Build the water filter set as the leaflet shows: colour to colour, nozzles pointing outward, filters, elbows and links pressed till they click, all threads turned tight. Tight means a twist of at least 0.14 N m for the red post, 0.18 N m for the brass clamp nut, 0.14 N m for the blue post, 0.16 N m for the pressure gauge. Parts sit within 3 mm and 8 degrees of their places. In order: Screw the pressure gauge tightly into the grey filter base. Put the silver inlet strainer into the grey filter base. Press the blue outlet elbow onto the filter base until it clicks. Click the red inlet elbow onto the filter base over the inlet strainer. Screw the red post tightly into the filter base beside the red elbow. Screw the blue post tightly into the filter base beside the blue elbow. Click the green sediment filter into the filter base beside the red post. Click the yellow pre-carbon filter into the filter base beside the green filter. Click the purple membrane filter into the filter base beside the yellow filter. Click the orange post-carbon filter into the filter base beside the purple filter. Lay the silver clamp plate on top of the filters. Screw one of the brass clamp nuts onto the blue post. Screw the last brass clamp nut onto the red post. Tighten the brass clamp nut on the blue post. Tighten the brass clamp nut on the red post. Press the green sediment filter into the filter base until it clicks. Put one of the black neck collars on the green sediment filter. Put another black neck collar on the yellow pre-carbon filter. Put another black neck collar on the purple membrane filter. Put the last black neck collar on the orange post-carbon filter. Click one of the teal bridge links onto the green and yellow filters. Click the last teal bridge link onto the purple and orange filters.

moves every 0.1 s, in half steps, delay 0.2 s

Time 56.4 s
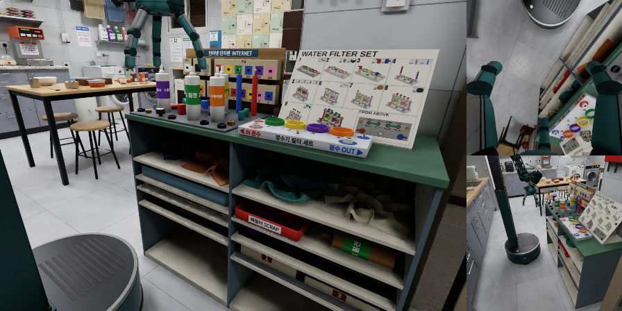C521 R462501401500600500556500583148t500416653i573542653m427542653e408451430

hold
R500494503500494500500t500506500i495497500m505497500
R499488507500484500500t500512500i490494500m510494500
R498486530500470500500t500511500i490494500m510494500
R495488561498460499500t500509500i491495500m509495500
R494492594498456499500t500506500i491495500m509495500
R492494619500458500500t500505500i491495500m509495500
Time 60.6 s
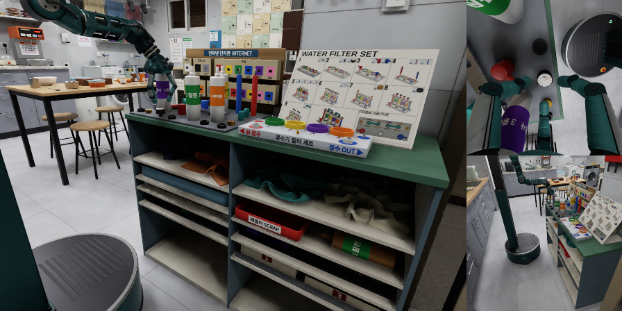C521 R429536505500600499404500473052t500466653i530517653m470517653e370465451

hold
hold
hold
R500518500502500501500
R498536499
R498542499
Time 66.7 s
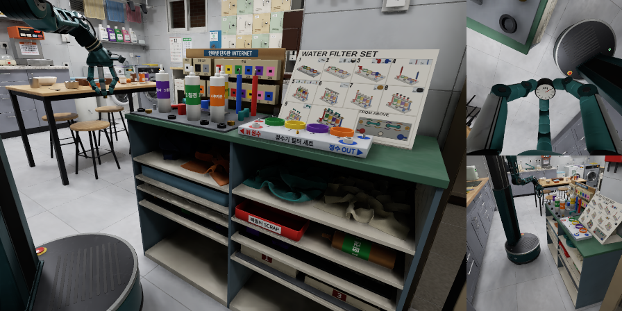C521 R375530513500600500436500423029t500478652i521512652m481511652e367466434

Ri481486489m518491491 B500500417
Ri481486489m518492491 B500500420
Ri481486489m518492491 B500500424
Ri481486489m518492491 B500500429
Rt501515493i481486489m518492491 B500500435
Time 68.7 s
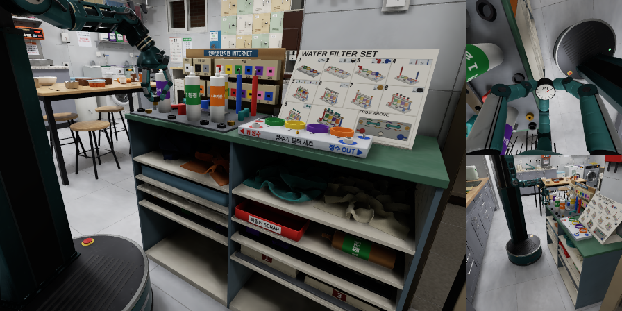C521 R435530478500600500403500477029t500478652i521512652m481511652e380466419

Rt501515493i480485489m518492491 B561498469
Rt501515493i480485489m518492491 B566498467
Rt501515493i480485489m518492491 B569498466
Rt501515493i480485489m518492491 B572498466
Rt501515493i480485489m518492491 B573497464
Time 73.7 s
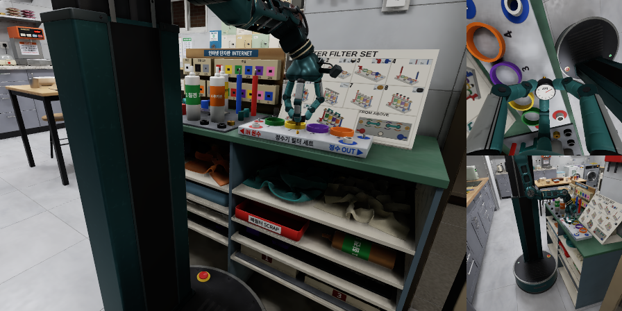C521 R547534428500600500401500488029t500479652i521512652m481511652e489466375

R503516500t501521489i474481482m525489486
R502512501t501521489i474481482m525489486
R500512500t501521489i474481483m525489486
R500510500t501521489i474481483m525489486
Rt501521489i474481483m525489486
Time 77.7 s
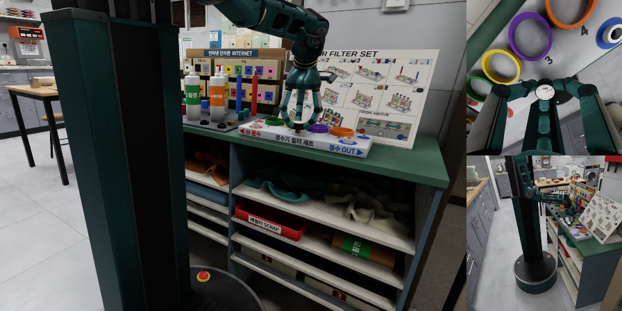C521 R547540429500600500469500405029t500479652i521512652m481511652e491466373

R502500501500532500500t500501500i500500501m501500500
R502500501500510500500t500499500i501500500m499500500
Rt500498500i501500500m499501500
R501502498500482500500t500498499i501500499m499501499
R500504497499450502500t500497499i502501499m499501499
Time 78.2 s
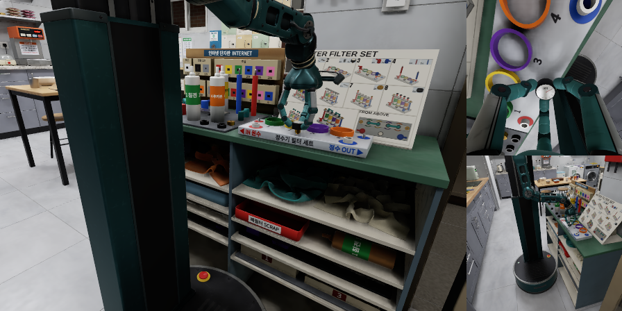C521 R547539429500600500437500423033t500477653i523513653m479512653e488466372

R498504496500426500500t500493500i505503499m495503500
R500502497500410500500i504502500m495503500
R500500497500396500500i502501500m497502500
R502500501500386500500m499501500
R502500501500380500500
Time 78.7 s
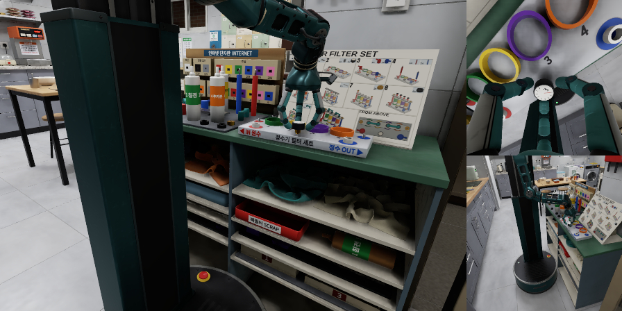C521 R547540428500600499488499401044t500470652i527516652m474515652e491466373

R502500501500376500500
R503500500499376502500
R503500500499376502500
R500498500497376500500
R500500500497376500500
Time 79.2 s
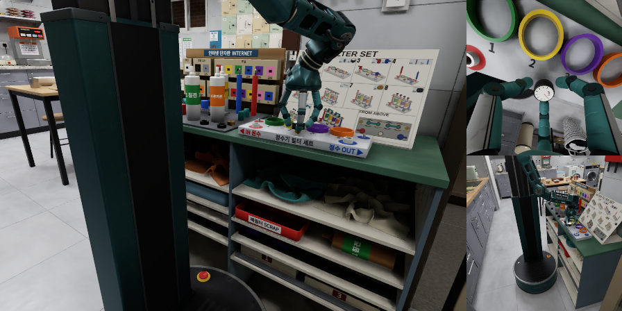C521 R547540428501600500583499444045t500469652i527516652m473515652e507461383

R499500502499376502500
R499498502499376502500
R499498502500376500500
R499500502500376500500
R498500499498378499500
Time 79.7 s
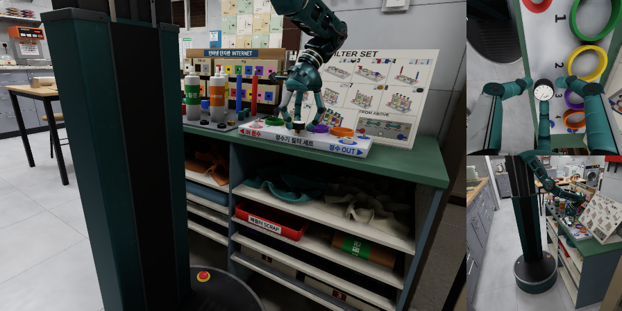C521 R547540428500600500587500550045t500469652i527516652m473515652e518453397

R498500499498376499500
R500500500498376499500
R498500499498376499500
R498500499498378499500
R498500499498378499500
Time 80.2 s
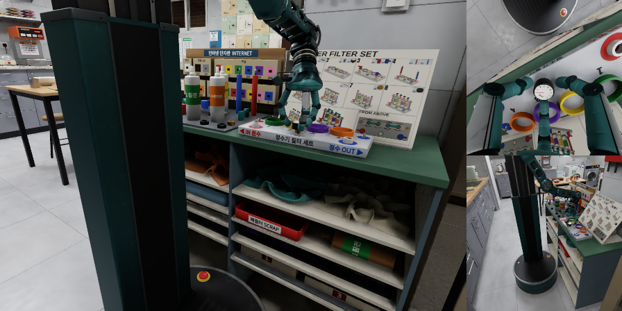C521 R547540429500600501493499600045t500469652i527516652m473515652e509456399

R498500499498376499500
R498500499500376500500
R498500499500378500500
R500500497500382500500t500505500i497498500m503498500
R498500499500392500500
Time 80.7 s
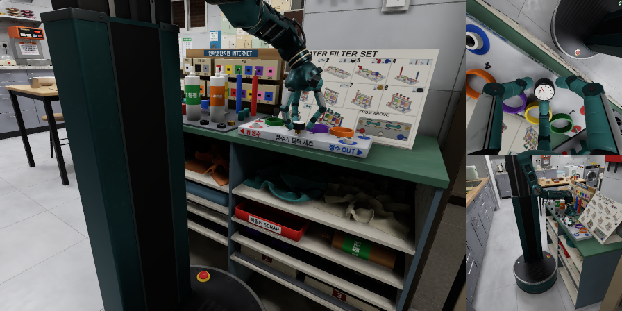C521 R547540429500600500407500537045t500469652i527516652m473515652e495464385

R500500500501404498500i497498500m504498500
R503500500501436498500t500504500i497498500m504498500
Ri497498500
Ri497498500m503498500
R498502499500500500500t500504498i494497497m506496497
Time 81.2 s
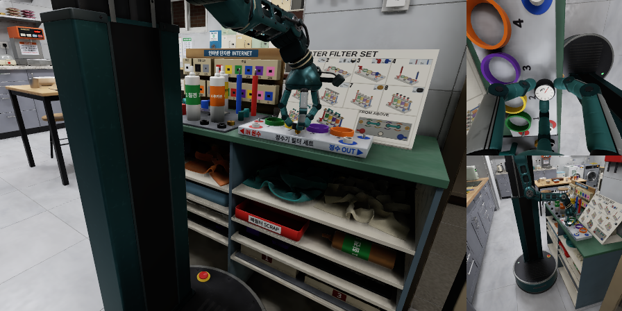C521 R547540428501600500408500460035t500476652i523513652m478513652e489466373

Rt500510496i487493494m513492494
R500500500500502500500t500514493i482490491m518489490
R500500500502532501500t500514493
R498500499502570501500t500514493i483490491m518489490
R497500500500596500500i482490491m519489490
R499500502500612500500t500516493i481489490m520488489
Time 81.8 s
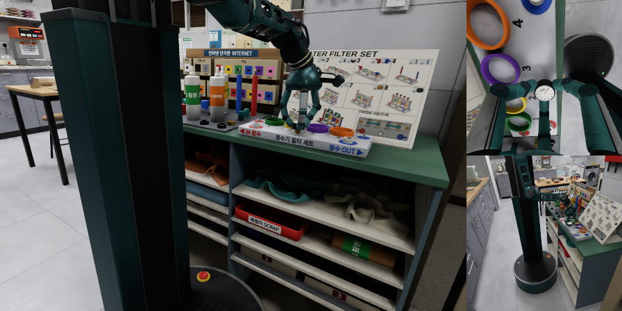C521 R547540428500600500406500467030t500478651i521512651m479512651e489466374

R499500502500622500500t500518492i479487488m522487487
R499500502500624500500t500519491i477487487m524486486
R499498502499624502500
R500498503499624502500
R500498503499624502500
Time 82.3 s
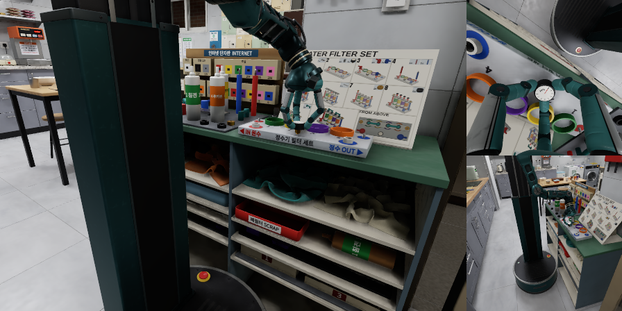C521 R547540428501600501421500561029t500478651i520512651m480512651e497463387

R500498503502626501500
R500498503502626501500
R502498501502624501500
R502498501502624501500
R502498501502624501500
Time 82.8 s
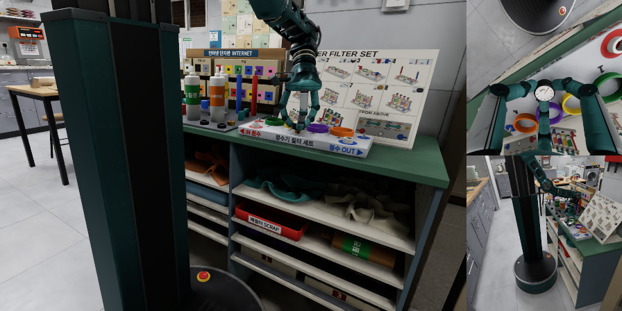C521 R547540428501600500520500598029t500478651i520512651m480512651e511455400

R503498503502626501500
R503498503503626500500
R502498501503624500500
R503498500503624500500
R503498500503626500500
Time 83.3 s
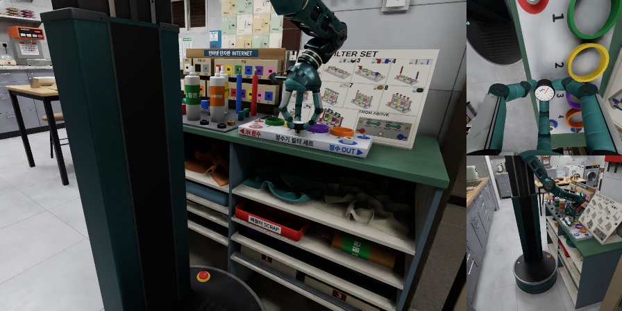C521 R547540428501600499597500525029t500478651i520512651m480512651e517454395

R503498500503626500500
R503498500503626497500
R503498500503626497500
R501498498503624497500
R501498498501622498500i478486487m523485486
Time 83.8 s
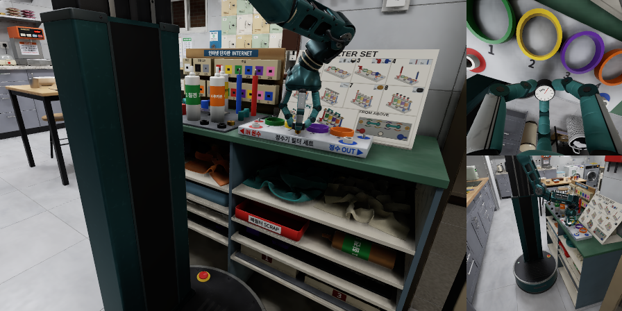C521 R547540428500600499565499424029t500478651i520512651m480512651e505462382

R501498498501616498500t500513495i485490493m515490492
R501498498503602497500t500503499i496498499m504498499
R500498497503590497500t500499500i501500500m499500500
R500498500501564498500t500499500i501501500
R500500500500504497500t500499499i502501499m499501499
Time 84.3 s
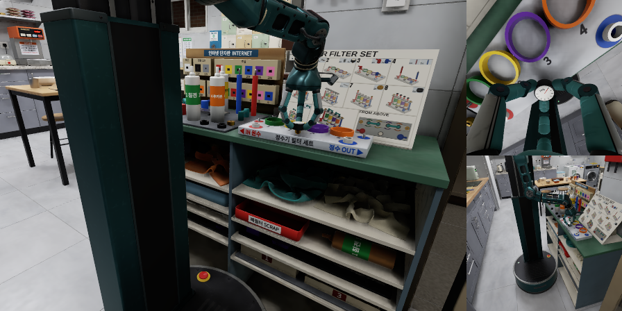C521 R547540428499600499467499406030t500477652i521512651m479512652e491466373

R503500500498448499500t500499500i502501500m498501500
R503500500500418500500t500497500i502501500m497502500
R502500501502400501500t500498499
R500500500500388500500t500498500
R502500501500380500500t500498500i502501500m498501500
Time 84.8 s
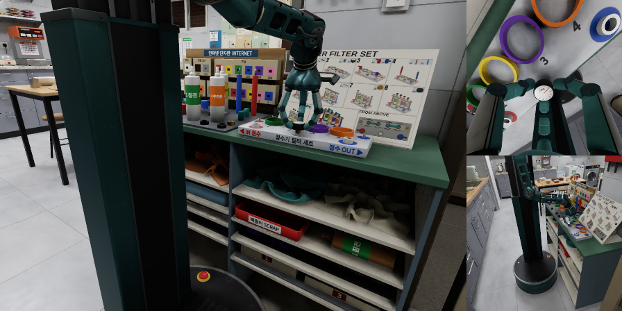C521 R547540428500600499474499404037t500474652i523513651m477513652e491466373

R502500501500378500500t500498501i502501501m498501501
R503498503502376501500t500498501i502501501
R502500501499376502500
R500500500497376500500
R500500500497376500500
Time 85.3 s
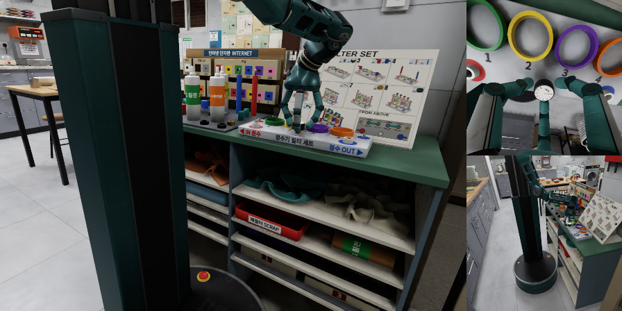C521 R547540428501600500571499430043t500470652i526515652m474515652e506462382

R500498500499376502500
R500498500499376502500
R499498502499376502500
R499500502500378500500
R499500502498378499500
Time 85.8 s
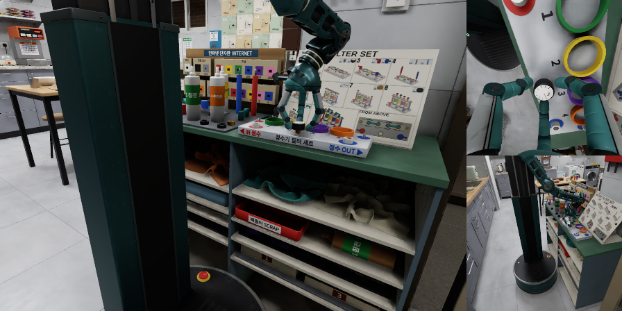C521 R547540428501600500594499534044t500470652i526515652m474515653e518454396

R497500500498376499500
R499500502498376499500
R500500500498378499500
R500500497498378499500
R500500497500376500500
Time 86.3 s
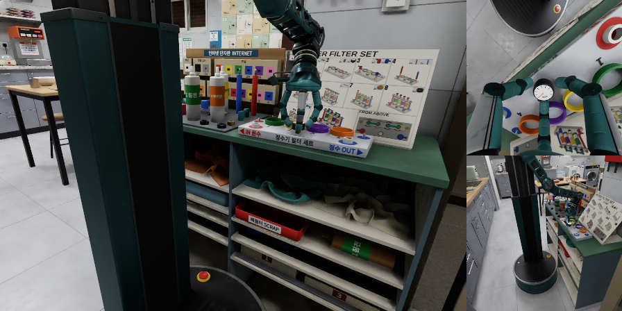C521 R547540429500600501511499599044t500470652i526515652m474515653e510455400

R498500499500376500500
R498500499498376499500
R498500499498378499500
R498500499500380500500t500503500i497498500m503498500
R500500497500390500500t500505500i496498500m504497500
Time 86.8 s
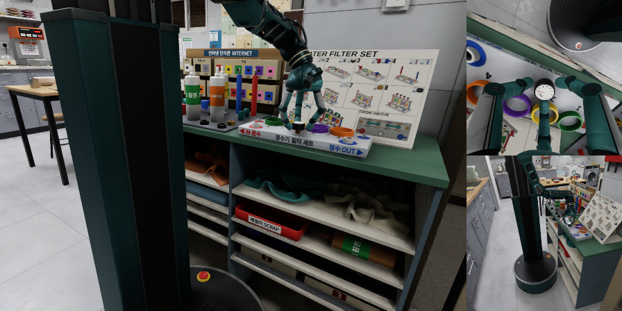C521 R547540429500600500415500553044t500470653i526515652m474515653e496463386

R500500497501400498500t500505500i496498500m504497500
R503500500501424498500t500502500i498499500m502499500
R503500500501462498500t500506498i493496497m508496497
Rt500513495i483490492m517490492
R500500500t500520491i475485486m526485486
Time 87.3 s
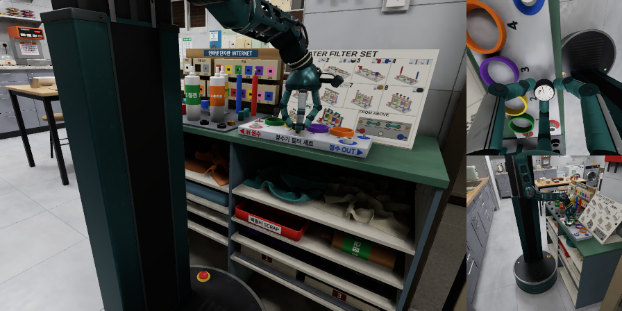C521 R547540428501600499407500464035t500475653i522513652m478513653e489466374

Rt500519491i474485485m526485485
R500500500500522500500
R500500500502558501500i476486486m524486485
R500500500502588501500t500517491m524486486
R499500502500608500500t500517492i477487487m523487487
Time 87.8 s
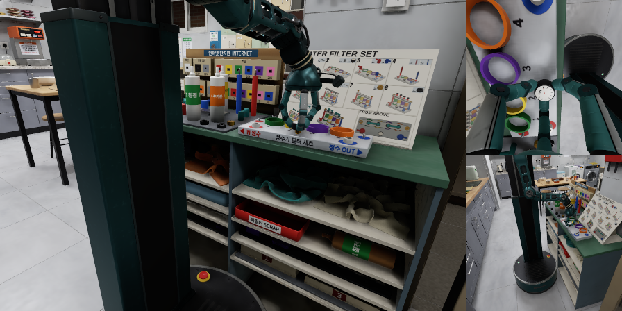C521 R547540428501600500406501465029t500478651i520512651m480512652e489466374

R499500502500620500500
R499500502500624500500t500518491i476486486m524486485
R499498502500624500500
R500498503500624500500
R500498503502624501500
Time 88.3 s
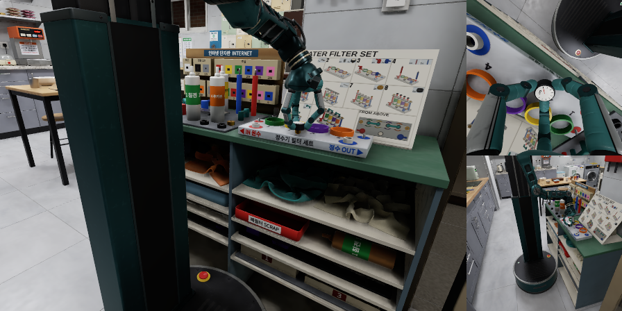C521 R547540428501600500417500556029t500478651i520512651m480512652e496463386

R500498503502624501500
R502498501502624501500
R502498501502624501500
R503498503502624501500
R503498503502626501500
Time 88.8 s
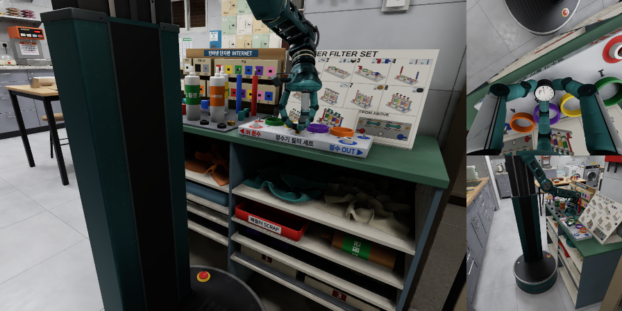C521 R547540428501600500514500599029t500478651i520512651m480512652e510455399

R503498503503626500500
R503498503503626500500
R504498501503626500500
R504498501504626498500
R503498500504626498500
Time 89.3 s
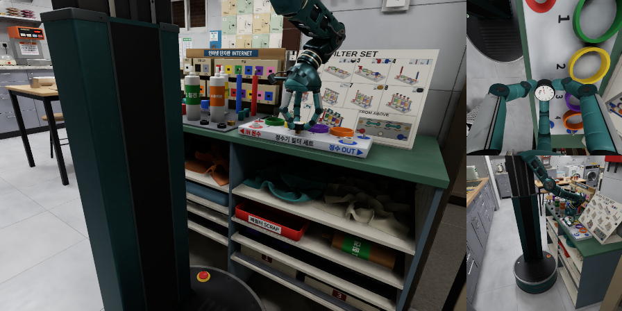C521 R547540428501600499595500532029t500478651i520512651m480512652e518453396

R503498500504626498500
R503498500503626500500
R503498500501626498500
R503498500503626497500
R501498498503624497500
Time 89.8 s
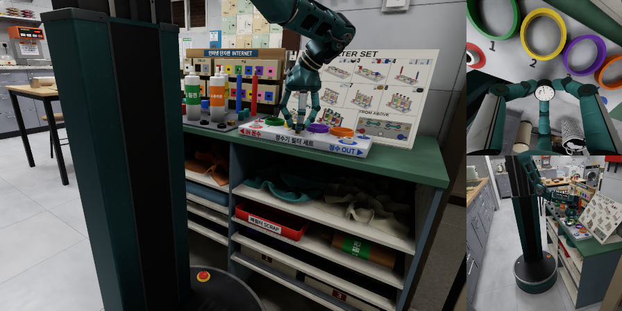C521 R547541428500600499570499429029t500478651i520512651m480512652e506462382

R501498498503620497500t500515493i480488489m521488489
R501498498503608497500t500506498i492495497m508495497
R500498497503594497500t500499500i501500500m499500500
R501498498501578498500t500499500
R501498498501524498500t500499500i501501500m499501500
